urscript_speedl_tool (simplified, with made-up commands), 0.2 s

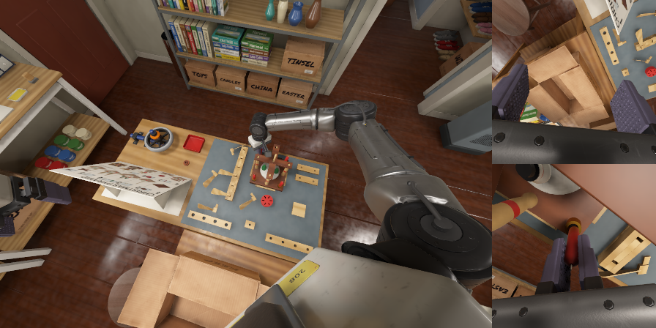R 71 733 377, 9 98 -16, -87 0 -49, 13. L -416 332 37, 0 100 0, 82 0 57, 94. Base. Head -35 68. Camera 834, 0 93 38, 100 0 0

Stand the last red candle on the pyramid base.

right: speedl(in_tool([-0.009, -0.001, 0.040, 0.00, 0.00, 0.00]), a=5)
right: rq_move(255)
left: speedl(in_tool([0.000, 0.000, 0.000, 0.00, 0.00, 0.00]), a=5)
left: rq_move(0)
set_base([0.000, 0.000, 0.00])
set_head([0.00, 0.00])
